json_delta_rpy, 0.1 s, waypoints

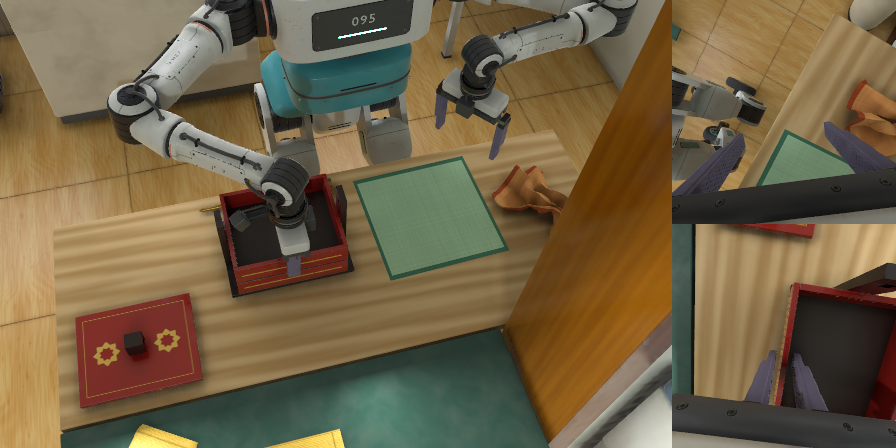R 493 -243 81, -1 0 -100, -100 4 1, 26. L 283 206 62, -6 8 -99, 82 57 0, 128. Base. Camera 1152 -358 1227, -53 16 -84, 28 96 1

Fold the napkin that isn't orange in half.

{"right": {"position": {"x": -3.7, "y": 8.7, "z": 58.7}, "rotation": {"roll": 0.0, "pitch": 0.3, "yaw": 0.0}, "grip": 0.31}, "left": {"position": {"x": 0.3, "y": 0.5, "z": -1.0}, "rotation": {"roll": 0.0, "pitch": -0.1, "yaw": 0.0}, "grip": 0.69}}
